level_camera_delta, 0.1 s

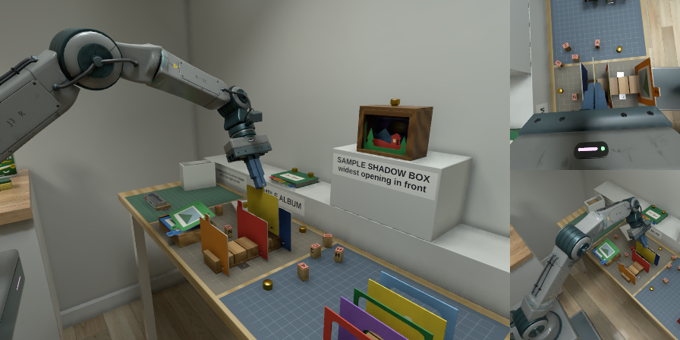R 9 233 726, 31 87 -39, -81 3 -59, 1. Base. Camera 408, 0 26 96, 100 2 0

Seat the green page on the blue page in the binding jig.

R505520498498500502499 B500500500
